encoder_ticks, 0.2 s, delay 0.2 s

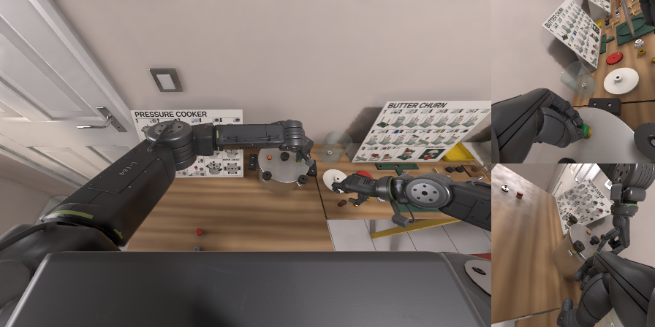R joints 51 103 -87 132 94 -25 -34, 309 -316 173, 0 0 -100, 63 77 0, 18, tips 14 18 90, 14 61 91, 5 37 62, -8 34 55, -18 33 50. L joints 70 -3 -92 81 46 -55 44, 466 -206 172, 1 -1 -100, -65 76 -2, 2, tips 13 -32 105, 20 -46 105, 5 -46 105, -8 -33 56, -18 -33 50. Torso joints 873. Base. Head 0 58. Camera 119 -2 679, 53 0 -85, 0 -100 0
2633,3215,1056,3549,3119,1765,1663,18,14,18,90,14,61,91,5,37,62,-8,34,55,-18,33,50,2848,2015,997,2965,2567,1417,2545,2,13,-32,105,20,-46,105,5,-46,105,-8,-33,56,-18,-33,50,873,0,0,2048,2047,2708

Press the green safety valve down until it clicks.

2634,3215,1058,3548,3124,1762,1660,60,15,-5,105,18,86,105,4,68,104,-8,34,55,-18,33,50,2839,2012,988,2952,2569,1421,2539,5,13,-32,104,21,-49,106,6,-49,107,-8,-33,56,-18,-33,50,872,0,0,2048,2047,2708
